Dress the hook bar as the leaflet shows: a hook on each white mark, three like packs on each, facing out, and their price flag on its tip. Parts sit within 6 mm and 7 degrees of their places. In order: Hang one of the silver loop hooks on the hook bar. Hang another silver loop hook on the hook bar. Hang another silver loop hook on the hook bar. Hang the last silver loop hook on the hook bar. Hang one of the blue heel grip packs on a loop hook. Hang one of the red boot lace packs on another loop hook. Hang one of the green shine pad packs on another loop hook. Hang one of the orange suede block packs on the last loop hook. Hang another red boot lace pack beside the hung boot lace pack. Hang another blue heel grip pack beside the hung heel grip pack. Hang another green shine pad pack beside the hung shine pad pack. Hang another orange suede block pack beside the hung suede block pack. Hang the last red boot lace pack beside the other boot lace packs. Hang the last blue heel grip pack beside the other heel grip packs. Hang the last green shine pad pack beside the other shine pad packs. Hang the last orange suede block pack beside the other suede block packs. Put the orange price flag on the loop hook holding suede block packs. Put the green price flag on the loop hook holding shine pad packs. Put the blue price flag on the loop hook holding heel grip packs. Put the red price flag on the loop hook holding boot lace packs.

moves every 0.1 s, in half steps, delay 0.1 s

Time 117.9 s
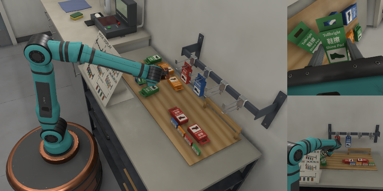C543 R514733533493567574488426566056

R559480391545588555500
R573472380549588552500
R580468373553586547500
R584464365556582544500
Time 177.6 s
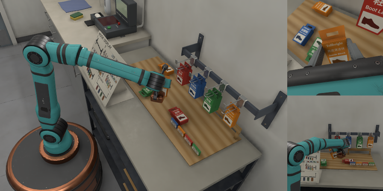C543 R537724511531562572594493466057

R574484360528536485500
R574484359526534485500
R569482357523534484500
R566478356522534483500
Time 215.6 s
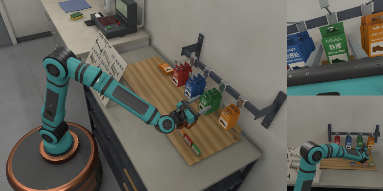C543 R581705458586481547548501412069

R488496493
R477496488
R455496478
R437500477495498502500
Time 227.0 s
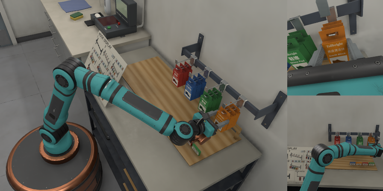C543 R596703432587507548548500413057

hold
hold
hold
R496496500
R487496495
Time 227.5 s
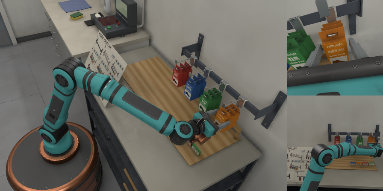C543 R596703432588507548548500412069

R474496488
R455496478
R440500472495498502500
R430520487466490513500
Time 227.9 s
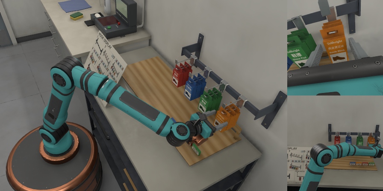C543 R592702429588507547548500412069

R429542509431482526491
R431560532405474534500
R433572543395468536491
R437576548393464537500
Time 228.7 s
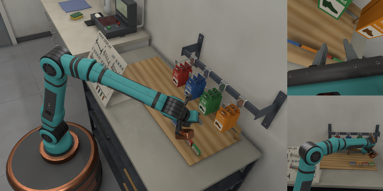C543 R569724439557578525580452465033

R443560537397454538495
R447558535399452538500
R453552535403452538500
R462548532413456534500
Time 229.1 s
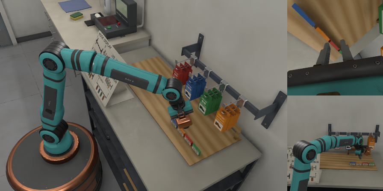C543 R560735445537592484592466518028

R472542528427464529500
R484532522446474521500
R491522516463482515500
R496512509
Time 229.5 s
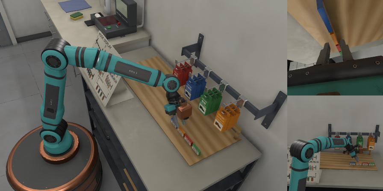C543 R556742450529584454589495546028

R495504504494496503500
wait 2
R497496501500500500500
R498500499
R503514490
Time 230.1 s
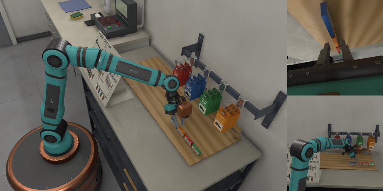C543 R555744451528582450588500548028

R507530479
R510536474
R510534478498500499500
R506522485
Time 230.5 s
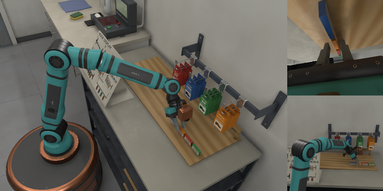C543 R557748448528582450588500548028

hold
R500500496
hold
R498498499500500500472
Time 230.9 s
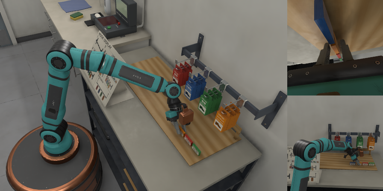C543 R558751446528582449588500548028

hold
hold
hold
hold
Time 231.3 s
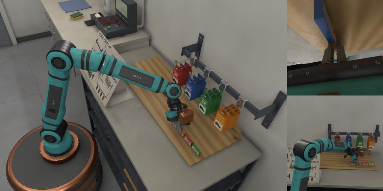C543 R558752446528582449588500548009

hold
R497490501
R497482501
R497468501
R498456499
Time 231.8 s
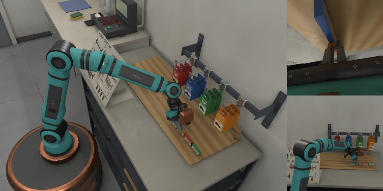C543 R558750446528582449588500548009

R498440499
R498426499
R496404495505502498500
R493388487512500500500
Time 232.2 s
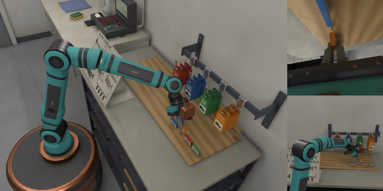C543 R558740446528582450588500548009

R495366477515498501500
R498354470513492505500
R508348465502488513500
R514346462494486519500
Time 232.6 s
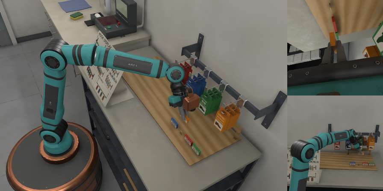C543 R558717442527586457587497550009

R530348462480484526500
R544350459469486528500
R565358459459490519500
R585368462459494503500
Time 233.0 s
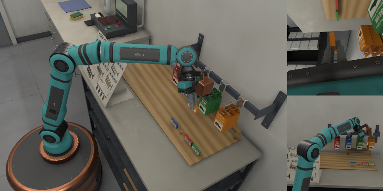C543 R564691435519584449581516557009

R606384465471500482500
R617406470489504468500
R606444476510510465500
R585478485526514472500
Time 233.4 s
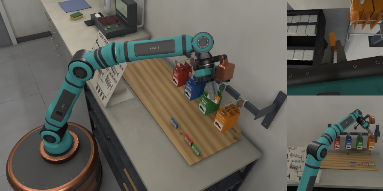C543 R582672429526574438582516554009

R553506491532514483500
R529518494529512492500
R511516497
hold
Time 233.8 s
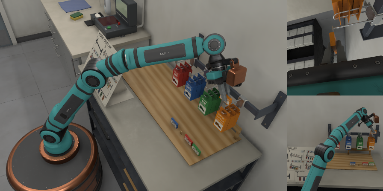C543 R592673428529581449587499549009

hold
hold
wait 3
R496502498
R496506495503500499500
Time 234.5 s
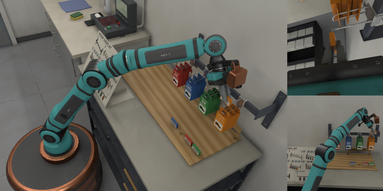C543 R592674428529582450588498548009

R496510495
R496510498
R496514500500500500500
R496516503
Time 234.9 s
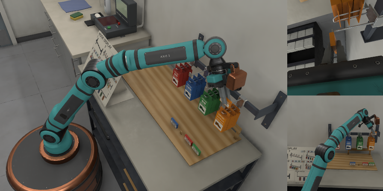C543 R592676427529582451588498548009

R496518500
R497516501
R497512501
R497508501
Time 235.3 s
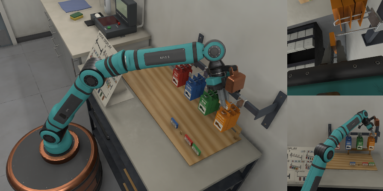C543 R592680427529582451588498548009

hold
hold
hold
R497500501500500500519
hold
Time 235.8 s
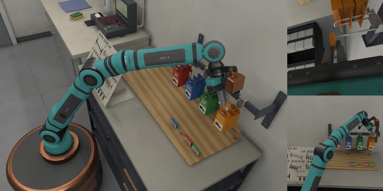C543 R592680427529582451588498548009

hold
hold
R495490502
R492478507
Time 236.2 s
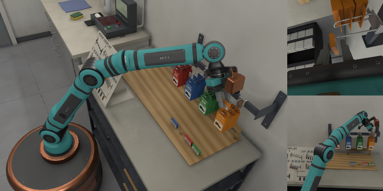C543 R592681427529582451588498548028

R488458514
R483438523
R465438538508500498500
R441458557522500494500
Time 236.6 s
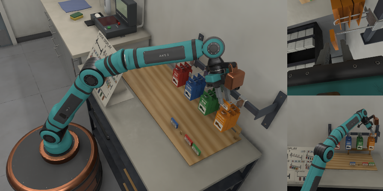C543 R591675429529582451588498548028

R417502555533504493500
R404552534540512497500
R417598498537520499500
R438626464529522501500
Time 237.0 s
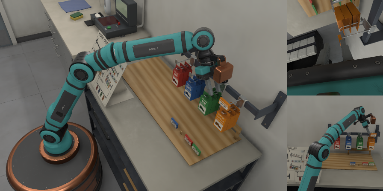C543 R579674438531588463589488545028

R460634447513518500500
R475638440501512498500
R483640449488504498500
R487644459479496499500
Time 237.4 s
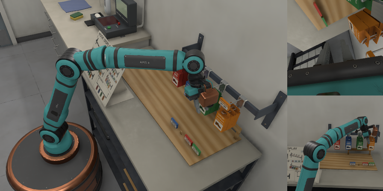C543 R571697430527592471593483533028

R491646471474488502500
R495646479471484502500
R499636487473482504500
R501620494475484507500
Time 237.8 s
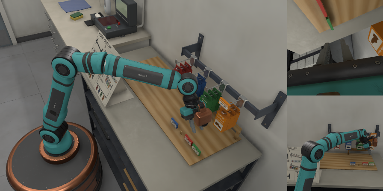C543 R570723424529587460591488539028

R503592499481488509500
R503562499487492509500
R501534498491496504500
hold
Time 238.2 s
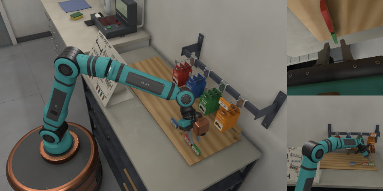C543 R570742423528583451588498547028

R497502501
R497496501500500500500
hold
hold
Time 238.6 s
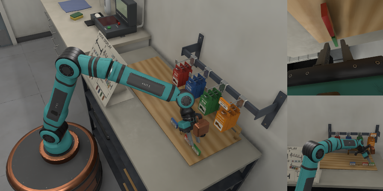C543 R571744423528582450588500548028

R504514489
R508528477499500502500
R511540472
R511534476
R506522485
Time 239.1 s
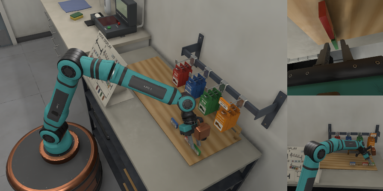C543 R572748420527582450588501548028

R503510490
hold
hold
R497496501501500498472
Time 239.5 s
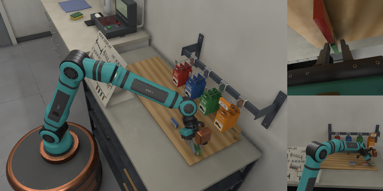C543 R573752418527582450588501548028

hold
hold
hold
hold
